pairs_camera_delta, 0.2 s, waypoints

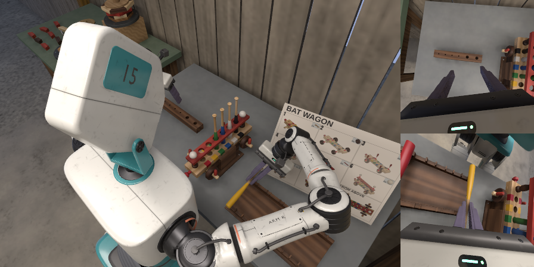R 196 177 1018, -46 63 62, -72 -67 16, 9. L -128 -155 1125, 25 37 89, 86 34 -39, 80. Base. Camera 987, -9 -64 -76

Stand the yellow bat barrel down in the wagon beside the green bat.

R: position x=-15 y=-27 z=-14 rotation rx=+7.5 ry=-1.4 rz=-4.9 grip=-9 | L: position x=+0 y=+0 z=+0 rotation rx=+0.0 ry=+0.0 rz=-0.1 | base forward=+0 left=+0 turn_left=+0.0
